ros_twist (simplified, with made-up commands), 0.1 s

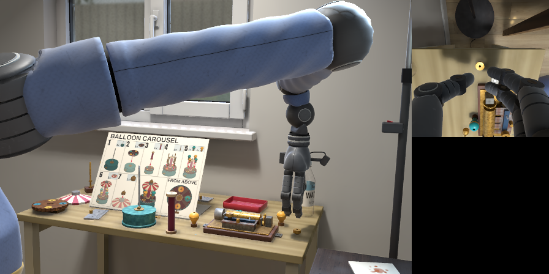R 843 -479 76, 1 1 -100, -100 -4 -1, 21, tips 0 -22 176, 15 22 178, -15 20 178. Camera -419 -803 446, 89 43 -14, 43 -90 2

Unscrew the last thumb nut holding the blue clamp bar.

twist: {linear: {x: -0.071, y: 0.118, z: 0.055}, angular: {x: 0.05, y: 0.05, z: -1.32}}
gripper: {position: 0.021}
thumb: {thumb_x: 0.000, thumb_y: 0.000, thumb_z: 0.000}
index: {index_x: 0.000, index_y: 0.000, index_z: 0.000}
middle: {middle_x: 0.000, middle_y: 0.000, middle_z: 0.000}
